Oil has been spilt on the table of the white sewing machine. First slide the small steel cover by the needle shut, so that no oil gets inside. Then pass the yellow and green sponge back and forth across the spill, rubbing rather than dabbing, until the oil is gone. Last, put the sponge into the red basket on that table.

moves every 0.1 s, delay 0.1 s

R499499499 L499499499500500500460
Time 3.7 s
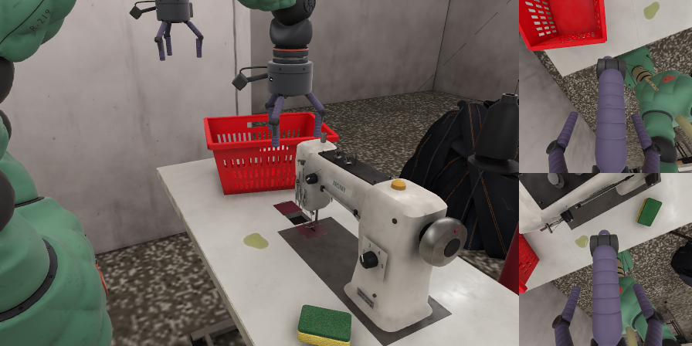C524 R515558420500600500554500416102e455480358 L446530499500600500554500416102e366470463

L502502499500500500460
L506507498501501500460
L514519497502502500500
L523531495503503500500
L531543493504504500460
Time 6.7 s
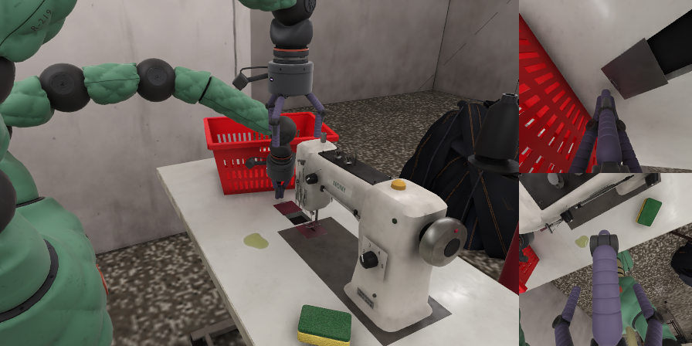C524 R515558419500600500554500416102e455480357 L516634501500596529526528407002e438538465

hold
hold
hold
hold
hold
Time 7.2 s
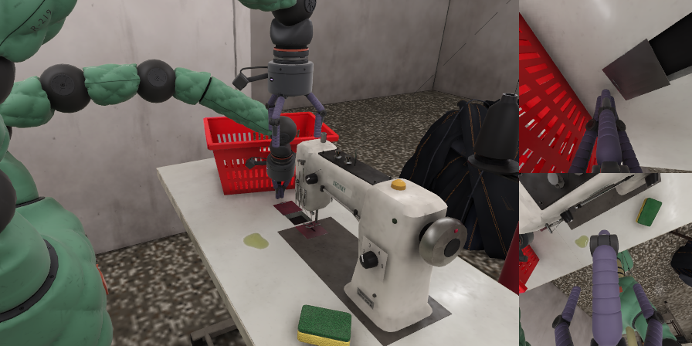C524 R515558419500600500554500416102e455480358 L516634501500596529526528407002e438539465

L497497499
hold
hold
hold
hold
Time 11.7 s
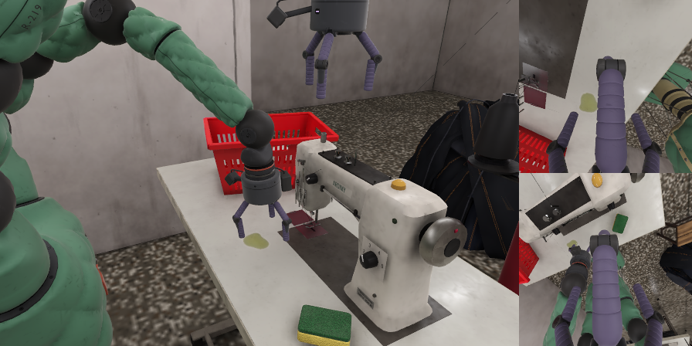C524 R530530395500600500554500416102e456478350 L506615419510599502473505404102e429503438

L528507437500522500500
L529510438499522500500
L529515440499522501500
L530518441499521501500
L529521445500520500500
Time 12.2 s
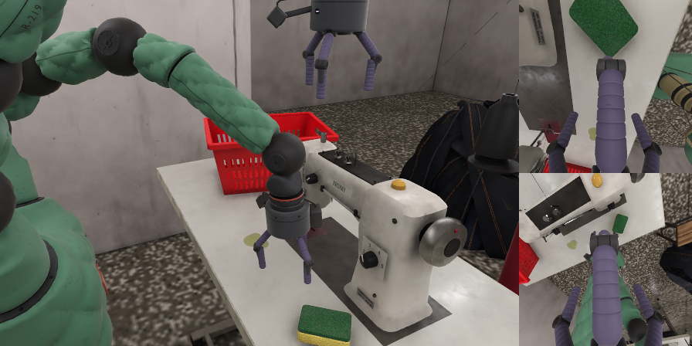C524 R530530395500600500554500416102e456478350 L518619393508600499444504417102e438515420

L527522450500517500500
L521519461500512500500
L515514473
L508507486
hold
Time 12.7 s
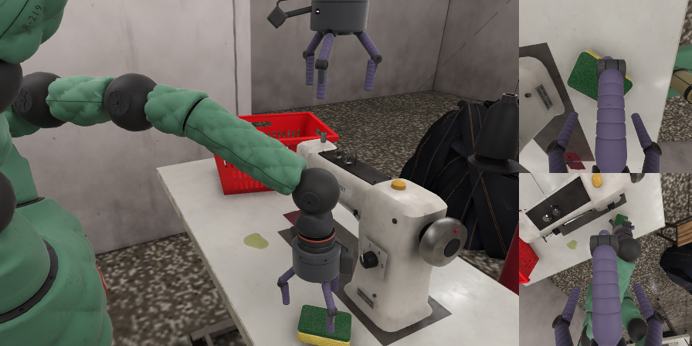C524 R530530395500600500554500416102e456478350 L528627375507600498429504429102e445536406

hold
hold
L498499500
hold
hold
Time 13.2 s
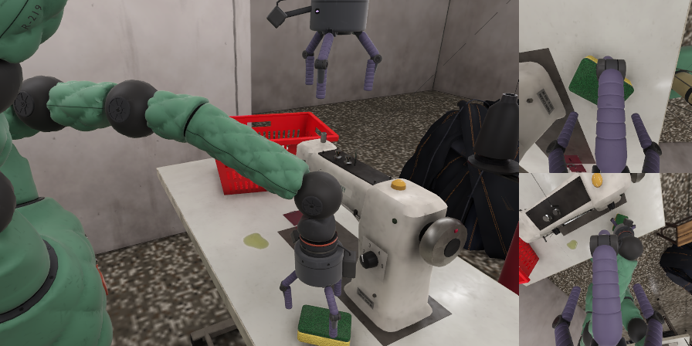C524 R530530395500600500554500416102e456478350 L529628374507600498429504429102e446539404

hold
R497497501
R496496501
hold
hold
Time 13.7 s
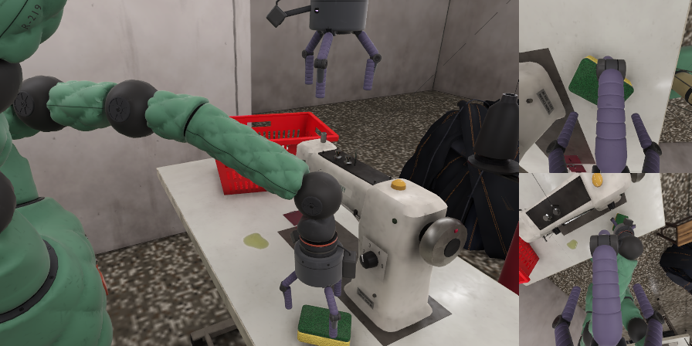C524 R530530396500600500554500416102e456478350 L528628374507600498429504429102e446539404

R498498500
hold
hold
L499505500
L500512500
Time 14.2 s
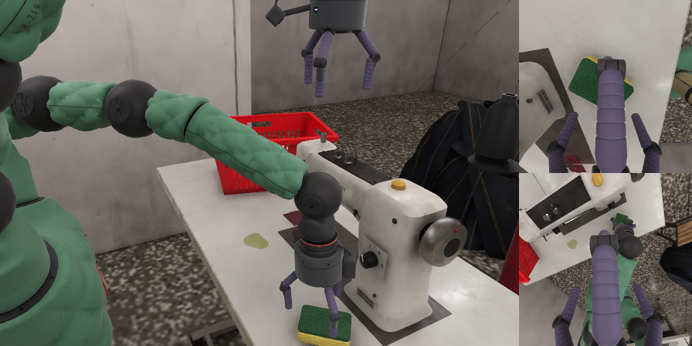C524 R530530396500600500554500416102e456477350 L528628374507600498429504429102e446539404

L500518500
L500518499
L499513499
L499506500
hold
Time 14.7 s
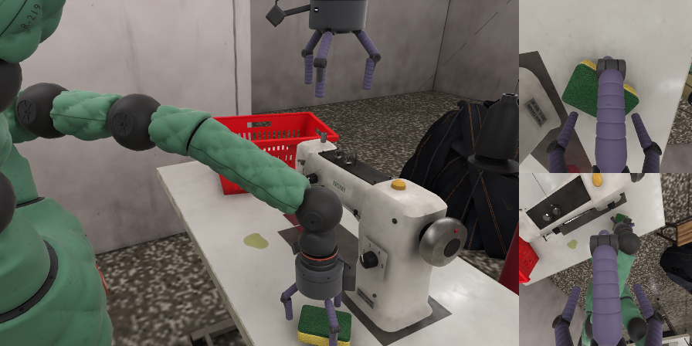C524 R530530395500600500554500416102e456477350 L529635374507600498429504429102e446545403

L498499501500500499460
hold
hold
hold
hold
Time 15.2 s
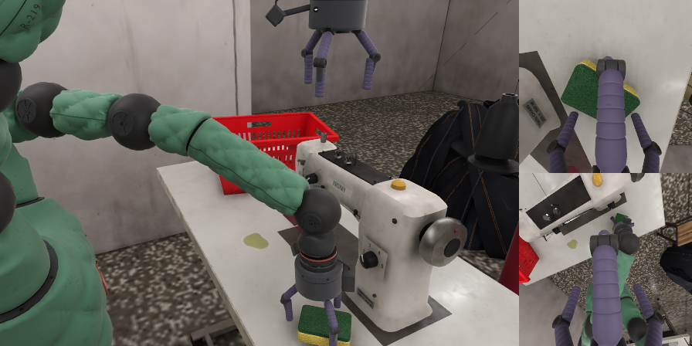C524 R530530396500600500554500416102e456477350 L529635374508600498429504429098e446545404

hold
hold
hold
hold
hold
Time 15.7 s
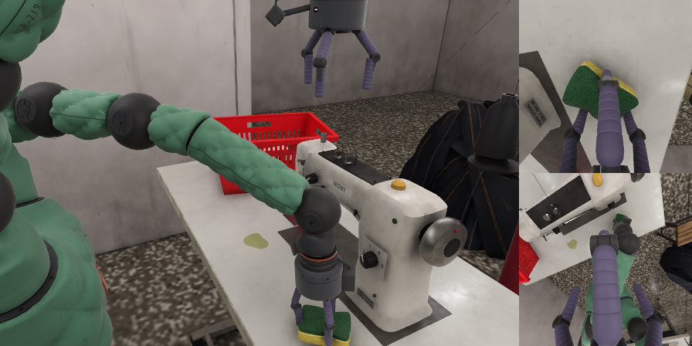C524 R530530396500600500554500416102e456477350 L529635374508600498429504429063e446544404

L496497506500499500500
L492494515500497500500
L486491531500492500500
L480489545500488500500
L475490557500485500500
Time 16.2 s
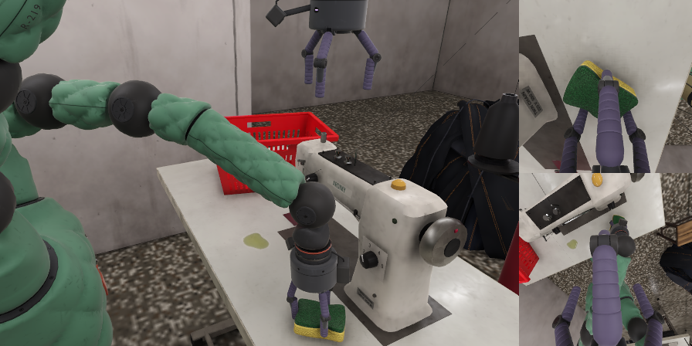C524 R530530395500600500554500416102e456477350 L527634380508600498433504426063e446540407

L472492562500483500500
L471495565500482500500
L470496566500482501500
L470497567500482501500e489474546
L470498567500482501500
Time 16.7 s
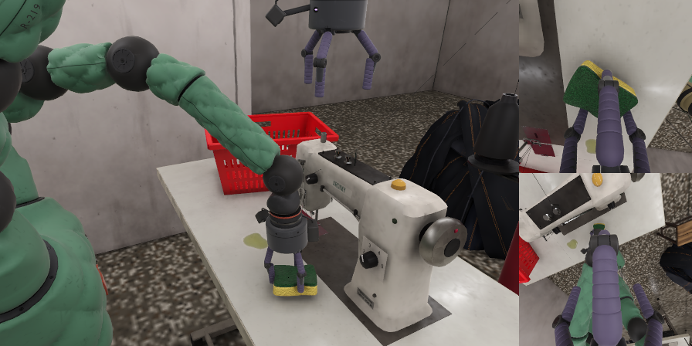C524 R530530396500600500554500416102e456477349 L516632405508600500453504412063e441523425

L472500564500482500500
L474501560500484500500
L478503547501489500500
L484503534
L490502518
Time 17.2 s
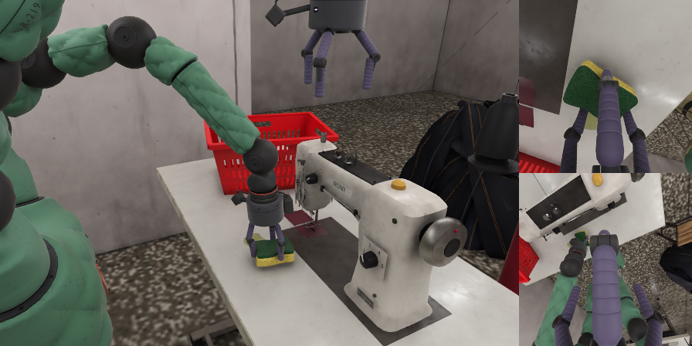C524 R530530396500600500554500416102e456477349 L506633430508600501473503404063e436515442

L495500509
hold
L499498501
hold
hold
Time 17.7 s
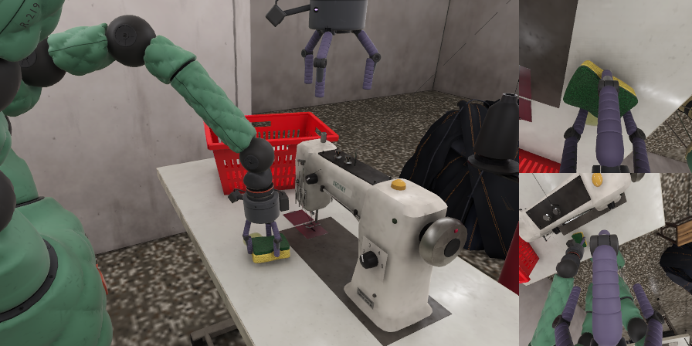C524 R530530395500600500554500416102e456477349 L504633433508600502474504404063e435515445

L497504503
L493508508
L484509519
L476505530
L468503541
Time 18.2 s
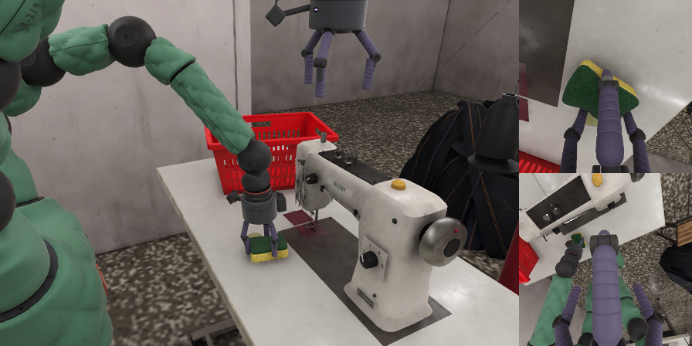C524 R530530395500600500554500416102e456477349 L502635436508600502474504404063e434515446

L464502547
L462502549
L464501546
L473501531
L486501513
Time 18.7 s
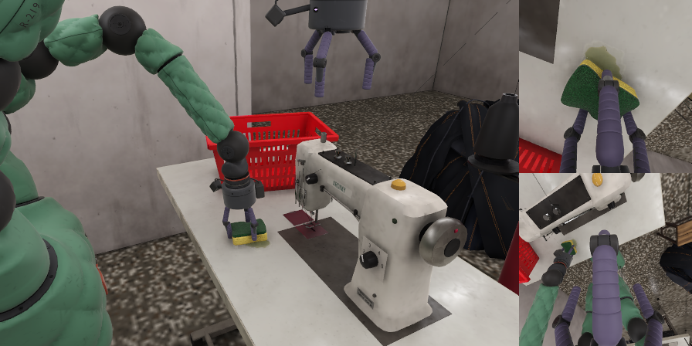C524 R530530396500600500554500416102e456477349 L489636454509600502474504404063e426510459

L502501488
L515501468
L524501453
L528501447
L527501449
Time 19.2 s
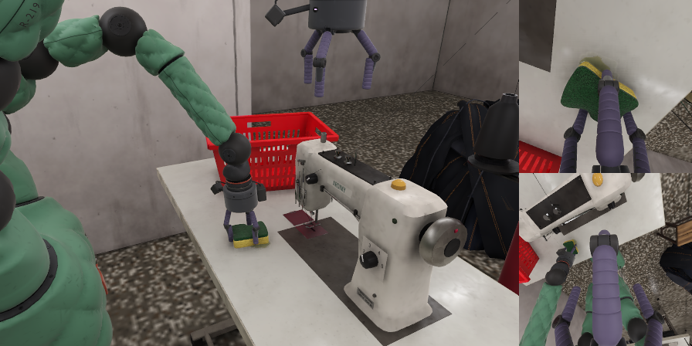C524 R530530396500600500554500416102e456477349 L492636447508600502474504404063e427511457

L523501456
L511501479
L498501504
L487501529
L479501545
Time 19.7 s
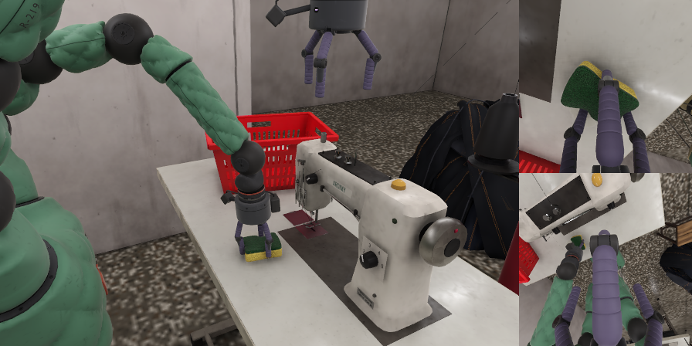C524 R530530395500600500554500416102e456477349 L499636436508600502474504404063e433514447

L475501554
L474501555
L478500547
L485500533
L499501507
